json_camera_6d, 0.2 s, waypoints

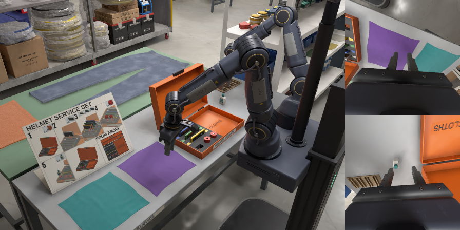R 299 -165 1795, -7 80 60, -72 37 -59, 51. L -13 139 1250, -9 81 58, -46 48 -75, 25. Base. Camera 976, 0 -84 -54
{"right": {"position": [0.299, -0.165, 1.795], "rotation": [0.691, 0.471, -0.548, -0.719, 0.373, -0.586], "gripper": 0.051}, "left": {"position": [-0.013, 0.139, 1.250], "rotation": [0.883, 0.333, -0.330, -0.460, 0.479, -0.747], "gripper": 0.025}, "base": [0.000, 0.000, 0.000]}

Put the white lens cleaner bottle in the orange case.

{"right": {"position": [0.306, -0.169, 1.825], "rotation": [0.682, 0.478, -0.553, -0.728, 0.371, -0.577], "gripper": 0.051}, "left": {"position": [-0.013, 0.140, 1.250], "rotation": [0.879, 0.338, -0.336, -0.468, 0.477, -0.744], "gripper": 0.025}, "base": [0.000, 0.001, 0.000]}
